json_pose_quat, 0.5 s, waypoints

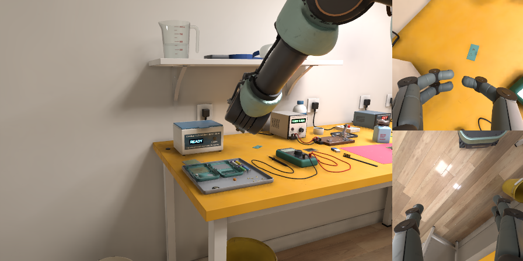R 544 -237 5, 0 0 -100, 0 100 0, 126, tips 0 -75 146, 12 74 147, -12 74 147. L 642 503 83, 43 15 -89, 0 -98 -17, 13, tips 0 16 130, 12 -14 130, -12 -15 131. Camera -399 257 327, 89 41 -22, 42 -91 -1
{"right": {"position": [0.544, -0.237, 0.005], "rotation": [0.001, 0.000, -1.000, 0.001], "gripper": 0.126, "thumb": [0.000, -0.075, 0.146], "index": [0.012, 0.074, 0.147], "middle": [-0.012, 0.074, 0.147]}, "left": {"position": [0.642, 0.503, 0.083], "rotation": [0.085, -0.971, 0.022, -0.222], "gripper": 0.013, "thumb": [0.000, 0.016, 0.130], "index": [0.012, -0.014, 0.130], "middle": [-0.012, -0.015, 0.131]}}

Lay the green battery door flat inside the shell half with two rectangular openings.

{"right": {"position": [0.545, -0.237, -0.006], "rotation": [0.000, 0.000, -1.000, 0.001]}, "left": {"position": [0.642, 0.504, 0.072], "rotation": [0.085, -0.971, 0.022, -0.223], "middle": [-0.012, -0.015, 0.130]}}
